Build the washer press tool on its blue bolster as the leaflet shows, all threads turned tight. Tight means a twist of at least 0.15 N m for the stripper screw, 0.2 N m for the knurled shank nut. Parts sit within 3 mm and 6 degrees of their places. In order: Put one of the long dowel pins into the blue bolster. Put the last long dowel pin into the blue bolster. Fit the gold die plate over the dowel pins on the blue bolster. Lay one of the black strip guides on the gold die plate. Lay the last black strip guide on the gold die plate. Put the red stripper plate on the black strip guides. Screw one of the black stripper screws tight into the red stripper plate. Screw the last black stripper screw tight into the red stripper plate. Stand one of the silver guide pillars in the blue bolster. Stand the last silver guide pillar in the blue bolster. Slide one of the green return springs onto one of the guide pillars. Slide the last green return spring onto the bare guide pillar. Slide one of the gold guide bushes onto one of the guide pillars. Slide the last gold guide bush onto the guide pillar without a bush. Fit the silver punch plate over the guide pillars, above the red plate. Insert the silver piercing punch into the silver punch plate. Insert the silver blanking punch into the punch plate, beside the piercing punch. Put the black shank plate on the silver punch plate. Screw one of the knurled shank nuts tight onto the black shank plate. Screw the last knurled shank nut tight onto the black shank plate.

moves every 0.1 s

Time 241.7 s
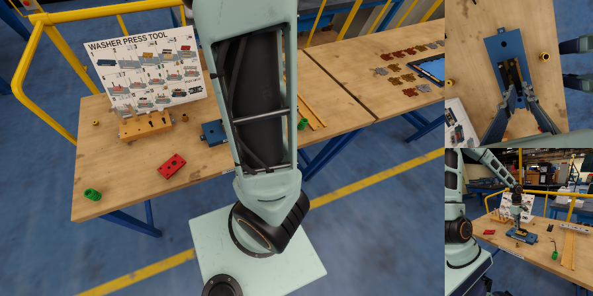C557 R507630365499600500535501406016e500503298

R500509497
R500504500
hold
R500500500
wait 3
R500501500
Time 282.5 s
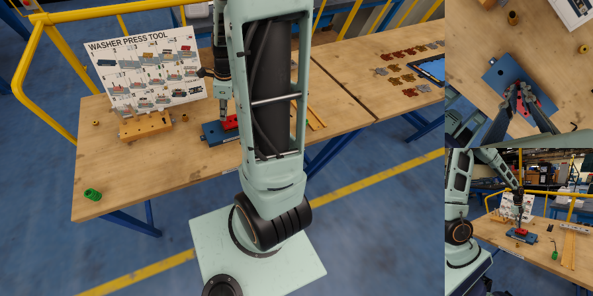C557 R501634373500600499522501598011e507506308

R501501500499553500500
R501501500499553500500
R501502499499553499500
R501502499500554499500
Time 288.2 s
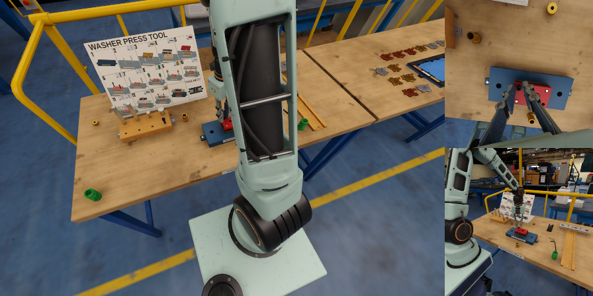C557 R501635373500600499566501575022e503507308

R500500500501447500500
R500500500501446500500
R500500499500447500500e507499501
R500500500500447500500
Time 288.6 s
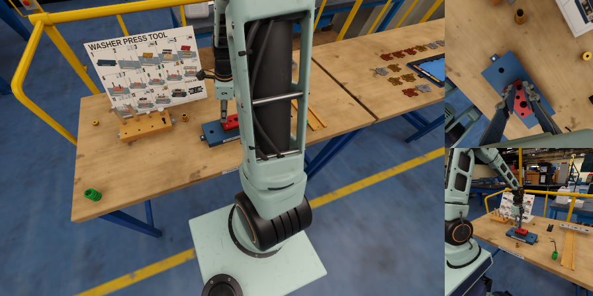C557 R501635373500600499491501600022e507506309

R499500500500447500500
R501499500501447500500
R500500500501447500500
R500500500500446500500
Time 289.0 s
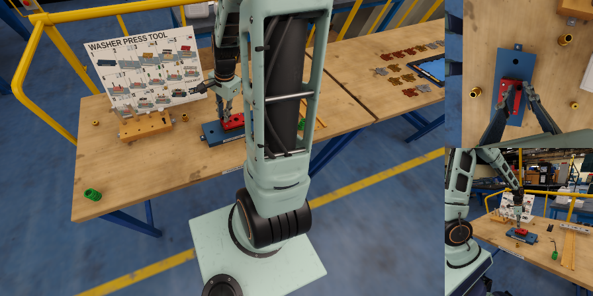C557 R501635373500600500422500562022e512506309

R500500500500446499500
R500500500501449500485
R500500500501457500500
R500500500500469500500
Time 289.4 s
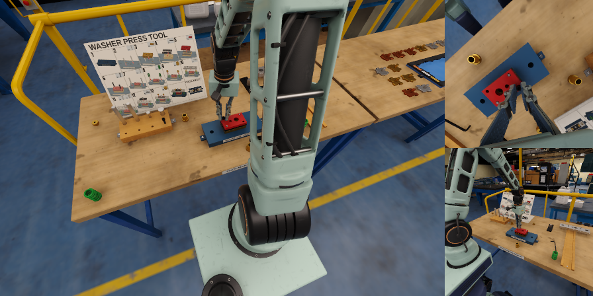C557 R501635373500600500400500499013e516505310

R501500500500484500500
hold
hold
R500500500500515500500
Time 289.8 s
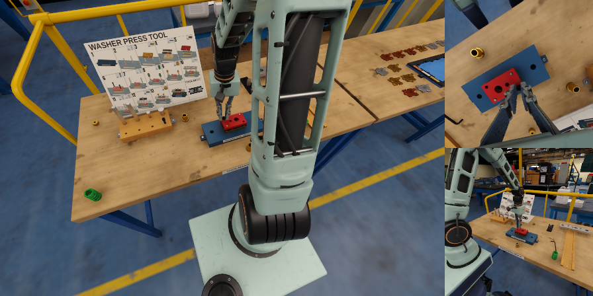C557 R501635373500600500400500492012e517505310

R500500500500531500500
R500500500499543500500
R500500500499549500500
R500500500500552500500
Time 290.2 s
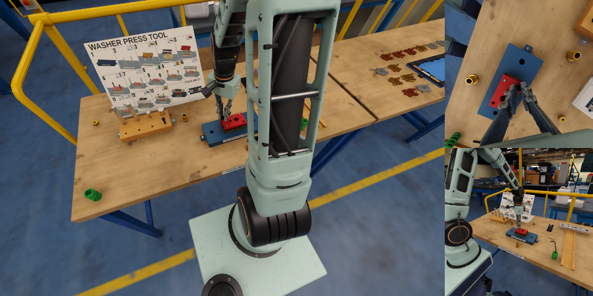C557 R501635373500600500417500555012e514506310

R500500500500554500500
R501501500500553501500
R501501500500553501500
R500501500499554500500
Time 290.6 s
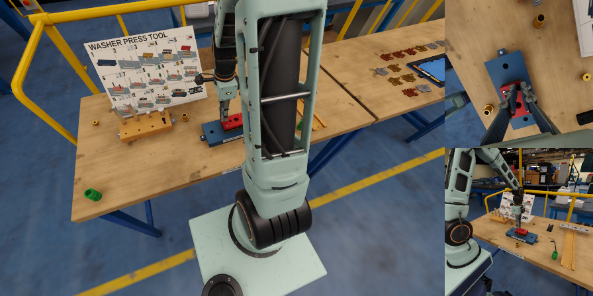C557 R501635373499600500482500598012e511506309

R500501500499554500500e486502498
R500501499499552500500
R500501499500554500500
R500501499499553500500
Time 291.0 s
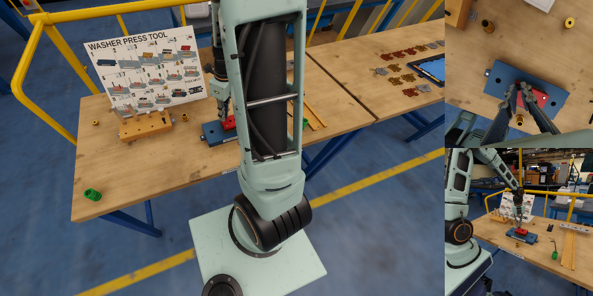C557 R501635373500600500559500581012e505506308

R500501500499552501500
R500501499499553501500
R500501499499554500500
R500501499499553500500e484503498
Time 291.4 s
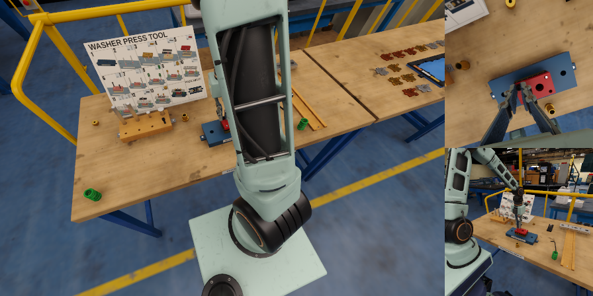C557 R501635373499600500599501514012e501507307

R500501499499553500500
R500501499499553501500
R500501499500554501500
R500501499500554500500
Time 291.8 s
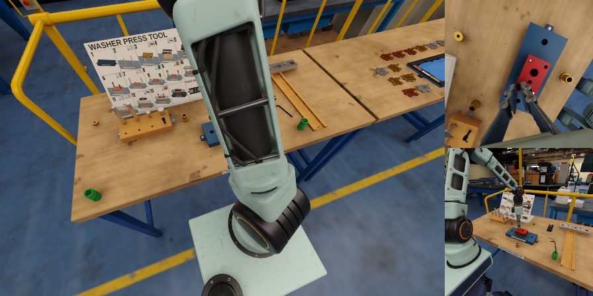C557 R501635373499600501579501439012e494508306

R500501499499552500500
R500501499499553501500e480508499
R500501499499553501500
R500501499499554500500
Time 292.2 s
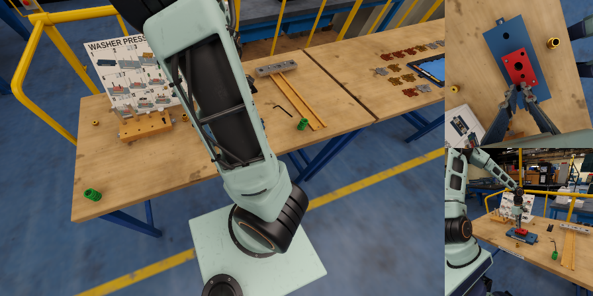C557 R501635373499600500511500401012e487511305

R500501499499553500500
R500501499499553500500
R500501499499553500500
R500501499499554500500e474516499
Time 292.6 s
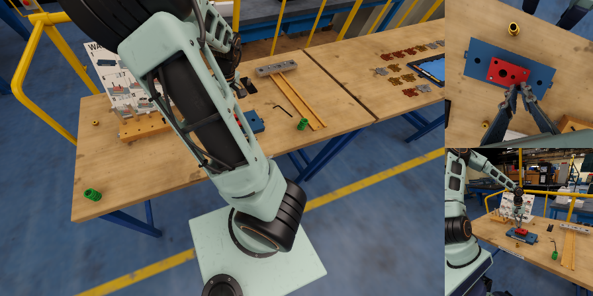C557 R501635373499600500435500424012e478515304

R500501499499552500500
R500501499499553500500
R500501499499553500500
R500502499499554500500
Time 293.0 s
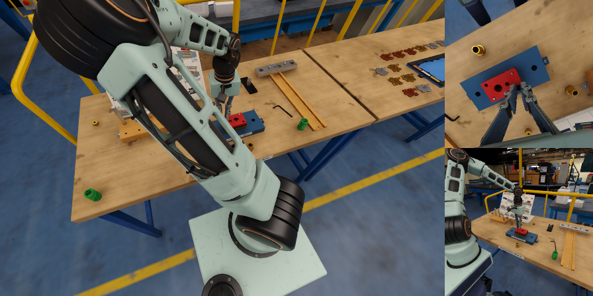C557 R501635373499600501400499493012e468522304

R500502499499551500500
R500502499499542500500
R499501499499530500500e483519502
R499501499499516500500
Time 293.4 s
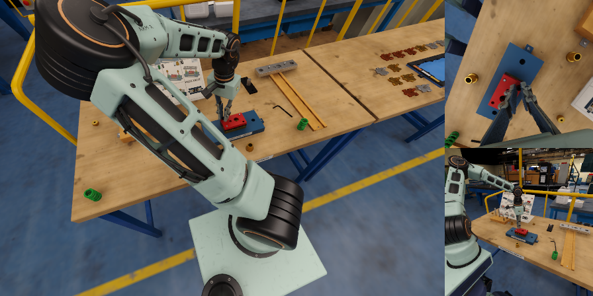C557 R501635373500600500412500547012e460530303

hold
hold
R500501499499485500510
R500501499499469500500
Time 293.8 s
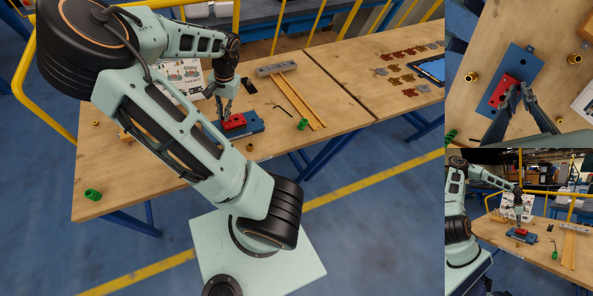C557 R501635373500600500407500536016e460530304

R500502499500457500500
R500501500501450499500
R500500501501446499500
R500500501500447500500e520484501
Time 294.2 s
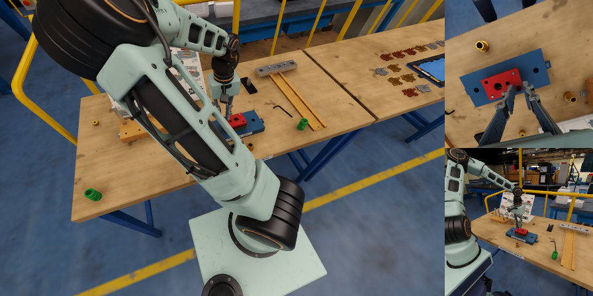C557 R501635373500600500407500463022e468523304

R500500501500447500500
R500500500500447499500
R500500500500446499500
R501500500500446500500
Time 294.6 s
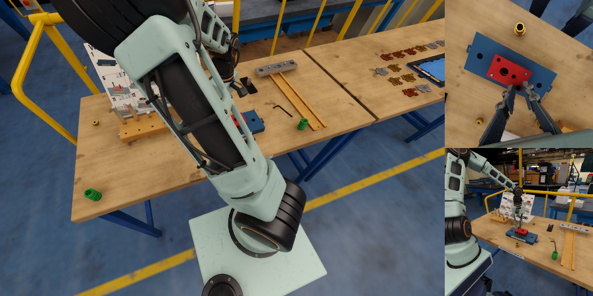C557 R501635373501600500462500407022e477516304

R501500500500447500500
R500500500501446500500
R500500500501447500500
R500500500500448500500e517493502
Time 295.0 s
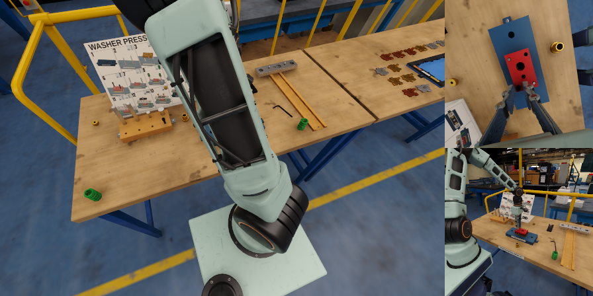C557 R501635373500600501541501409022e487511305

R500500501500446499500
R500500501501447499500
R501500500500447500500
R500500500500447500500
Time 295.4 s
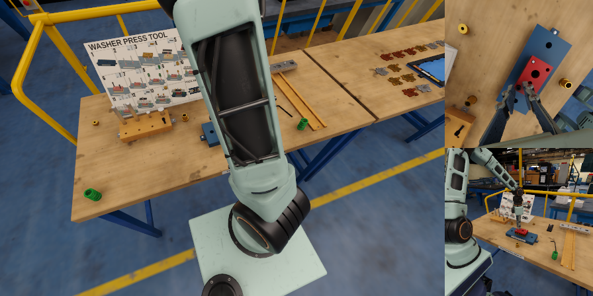C557 R501635373499600501594501466022e494508306

R500500501500446500500
R500500500500446499500
R500500500500447499500
R500500500501448500500e510498502
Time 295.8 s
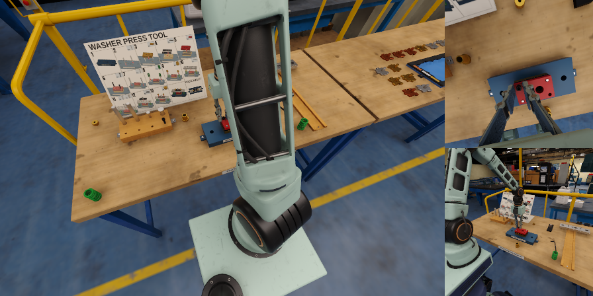C557 R501635373499600500590500544022e501507307

R500500500501446500500
R500500499500447499500
R500500500500447499500
R500500500500447500500
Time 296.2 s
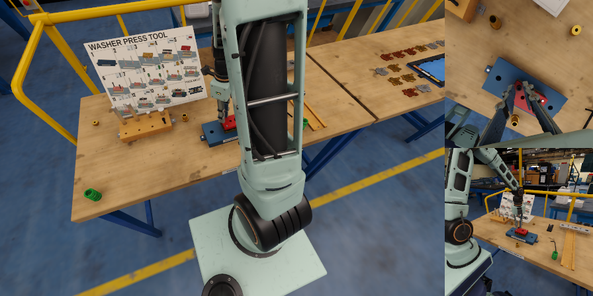C557 R501635373499600500530500595022e506506308

R501500500500447500500
R500500500501447499500
R500500500501446499500
R500500500500448500500
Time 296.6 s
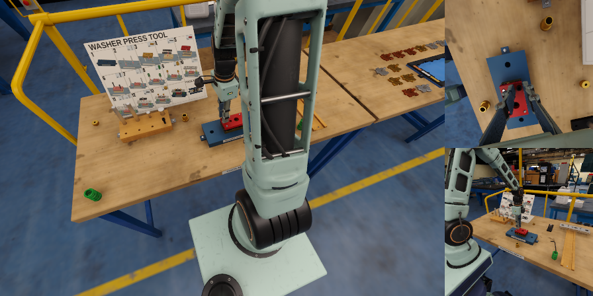C557 R501635373500600500452500588022e511506309

R500500500500448500500
R500500500500447499500e506500501
R500500500500446499500
R500501500500448500485
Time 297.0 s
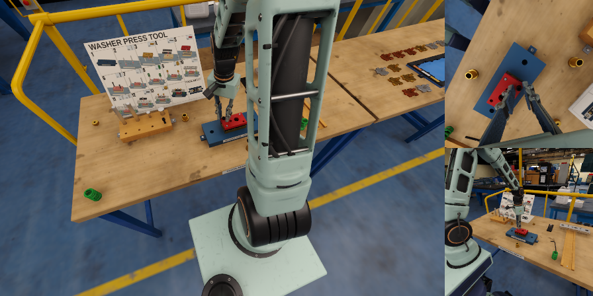C557 R501635373500600499404500527022e514506310

R501500500500459500500
R500500500501470500500
R499500500501484500500
R501500500500494500500
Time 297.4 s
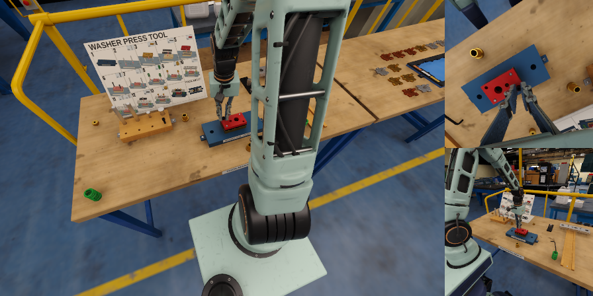C557 R501635373500600500401500489012e517506310

hold
hold
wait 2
R500500500500515500500
R500500500500531500500
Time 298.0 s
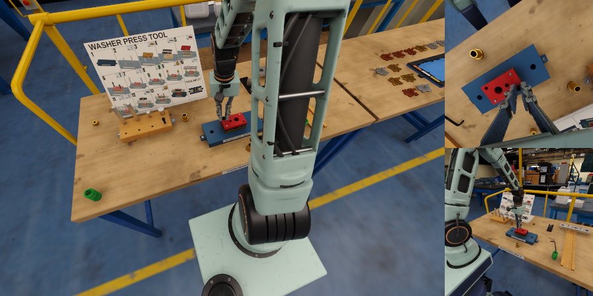C557 R501635373500600500400500497012e517506310

R501500500500542500500
R501500500500549500500
R501500500500553500500
R501500500500554500500
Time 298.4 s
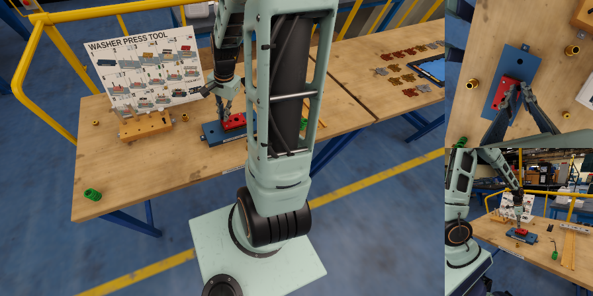C557 R501635373500600500422500562012e513506310

R501500500500554501500
R501500500500554501500
R501500500499553500500
R501500500499554500500
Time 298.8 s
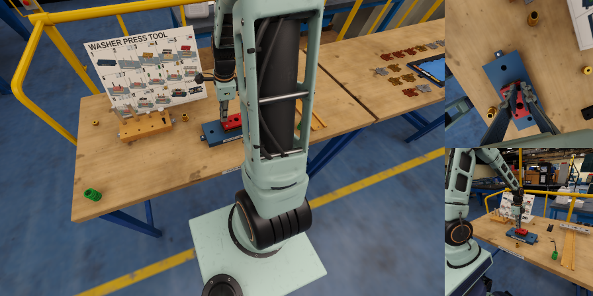C557 R501635373500600500492500600012e509506309

R501500500500553500500
R501500500500554500500
R501500500499554500500e486502498
R501500500499553500500
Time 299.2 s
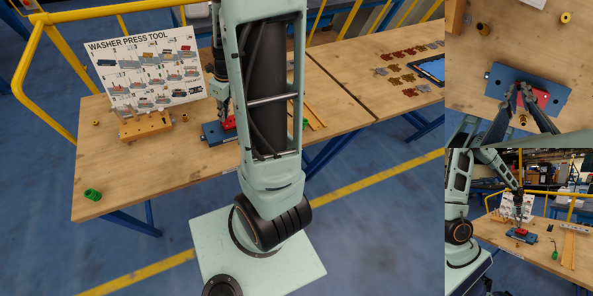C557 R501635373500600500565500576012e505506308

R501500500500554500500
R501500500500553500500
R501500500500553500500
R501500500499553500500
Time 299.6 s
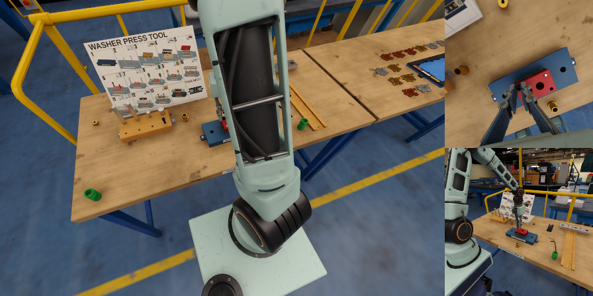C557 R501635373500600500600500505012e499507307

R501500500499554500500e483504498
R501500500500554500500
R501500500500554500500
R500500500500554500500
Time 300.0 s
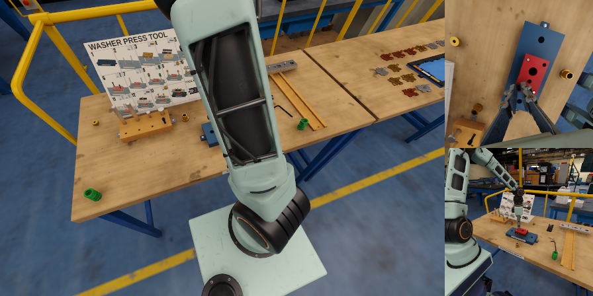C557 R501635373499600500573500432012e493509307

R500500500500553500500
R500500500500553500500e479508497
R500501500500554500500
R500501500500552500500
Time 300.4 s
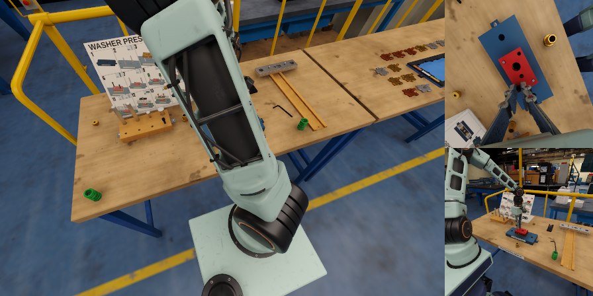C557 R501635373500600500502500400012e485512306

R500500500500493500500
hold
hold
hold
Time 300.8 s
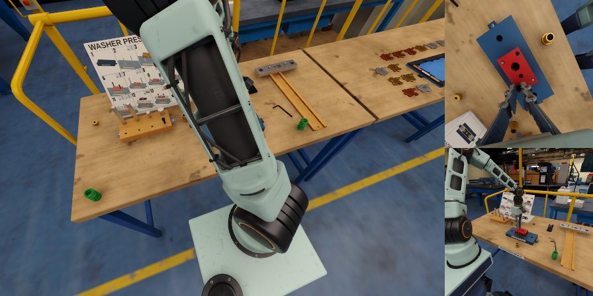C557 R501635373500600499507499400012e485512306

hold
R500500500500512500500
R500500500500522500500
R500500500501517500500
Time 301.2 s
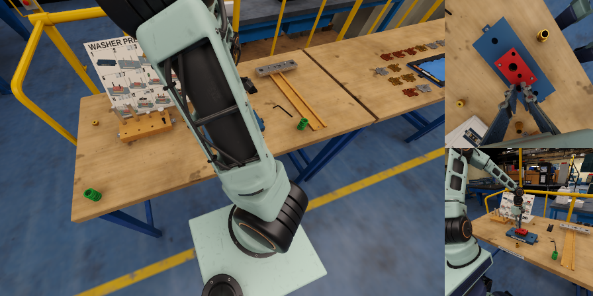C557 R501635373500600499492499400012e484513306

R500500500501507501500
hold
hold
R500500500500501500510
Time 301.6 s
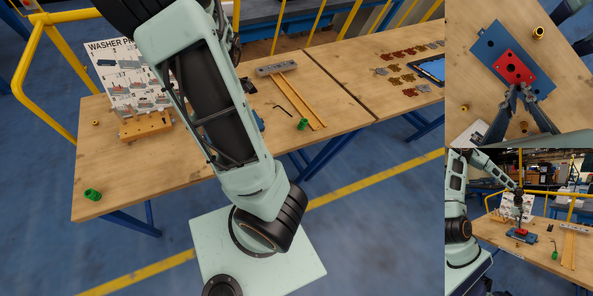C557 R501635373500600500486500401012e483513305

R500500500500501500508
hold
hold
hold
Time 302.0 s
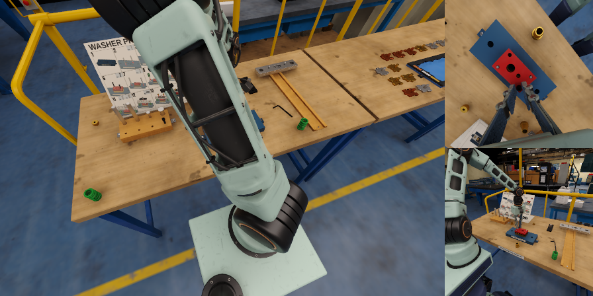C557 R501635373500600500485500401019e483513305

hold
R500494500
R498488500500498500500
R485484500500489500500
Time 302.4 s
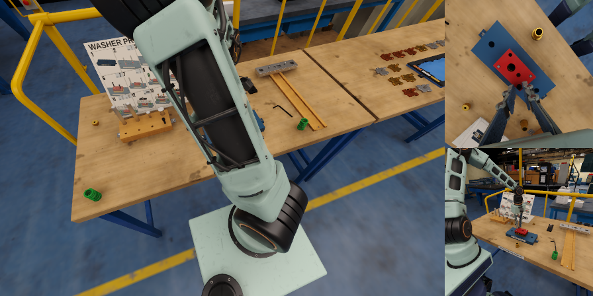C557 R501633373500600500486500401020e484512304

R471485500500479500514e499495488
R465489501500473500500e497497491
R465494501500470500500e498499495
R467496501500468500500e499500497
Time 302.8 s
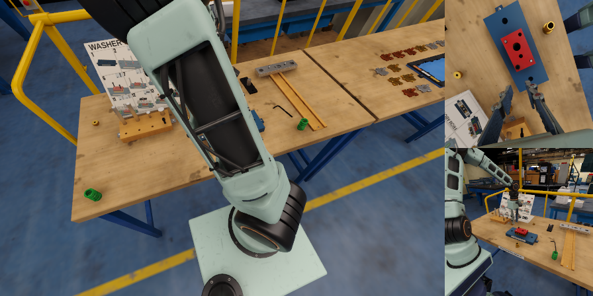C557 R488628374500600500524500403034e483511300

R468497501500468500500
R470498501500468501500
R471498501500468501500
R472498501500468500500
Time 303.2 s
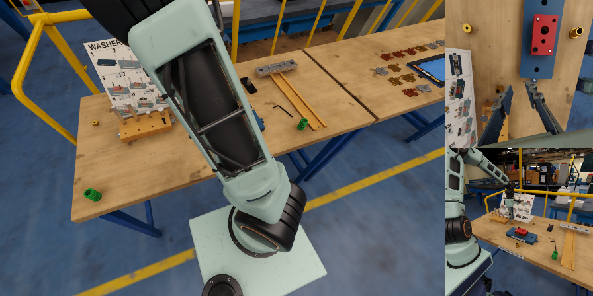C557 R474627374500600500567500426034e483511300

R473498501500468500500
R472499501500468501500
R472499501500469501500
R471499501500468500500
